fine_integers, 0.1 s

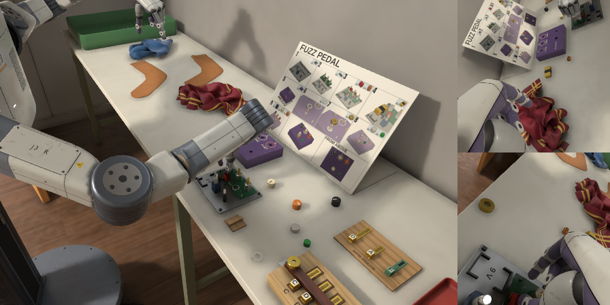R 597 -112 45, 0 0 -100, -28 96 0, 11, tips 15 29 124, 15 65 126, 6 44 74, -10 40 66, -21 39 60. L 461 378 260, 0 0 -100, -71 70 0, 66, tips 15 9 124, 15 -99 125, 6 -44 75, -10 -41 67, -21 -39 60. Base. Camera 427 -817 627, 20 78 -60, 97 -24 1
59734,-11237,4475,-4366,31083,-72,1067,1457,2864,12417,1535,6501,12561,613,4361,7421,-975,4017,6578,-2100,3934,5973,46056,37834,26032,-12116,28980,-61,6594,1524,949,12383,1497,-9923,12511,610,-4367,7460,-1038,-4059,6652,-2109,-3860,6049,0,0,0

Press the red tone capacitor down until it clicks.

59716,-11216,4262,-4398,31111,-40,954,1549,3007,12373,1484,6456,12554,625,4369,7441,-982,4033,6530,-2119,3938,5949,47301,35289,24423,-13524,28896,-392,4928,1522,-241,12437,1497,-8563,12547,645,-4331,7507,-1035,-3982,6616,-2058,-3841,6080,-16,-5,1
